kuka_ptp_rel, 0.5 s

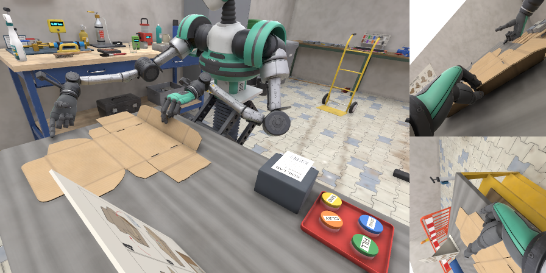R joints 60 13 -10 40 73 -63 72, 733 -131 63, 25 97 6, 51 -8 -85, 72, tips 15 -12 123, 15 105 124, 6 44 74, -10 40 66, -21 39 59. L joints 23 32 -58 137 -28 -87 62, 424 54 44, 48 2 -88, -88 -2 -48, 0, tips 15 -40 125, 24 -54 126, 7 -54 125, -10 -40 65, -21 -39 58. Torso joints 238. Base. Camera 871 670 409, -64 -59 -49, -70 71 7

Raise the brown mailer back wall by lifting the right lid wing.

R: GRIP(72.0)
L: PTP_REL {A1 1.68, A2 -1.55, A3 1.71, A4 2.36, A5 2.25, A6 -3.28, A7 -3.34}
L: SET_thumb({thumb_x 1.1, thumb_y -7.6, thumb_z -4.9})
L: SET_index({index_x -1.6, index_y 6.2, index_z -2.1})
L: SET_middle({middle_x -0.3, middle_y 5.3, middle_z -3.1})
L: SET_ring({ring_x 0.1, ring_y 0.0, ring_z -4.1})
L: SET_little({little_x -0.4, little_y -0.3, little_z -2.1})
